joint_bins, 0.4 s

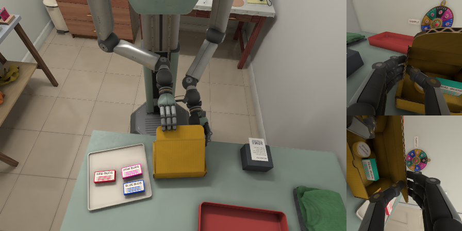R joints -4 8 -65 97 63 -14 3, 478 5 200, 96 3 -28, 28 -1 96, 0, tips 0 -8 144, 23 9 146, 0 9 146, -23 8 147. L joints -13 9 -34 86 40 2 104, 526 161 116, 97 10 -23, 11 -99 1, 0, tips 0 11 144, 23 -3 146, 0 -5 146, -23 -6 147. Torso joints 922. Base. Camera 883 -53 942, -53 9 -84, 9 99 6

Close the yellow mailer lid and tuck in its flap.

132 121 125 73 131 195 168 1 128 128 128 128 128 128 128 128 128 128 128 128 128 128 128 128 128 128 128 0 128 128 128 128 128 128 128 128 128 128 128 128 128 128 128 128
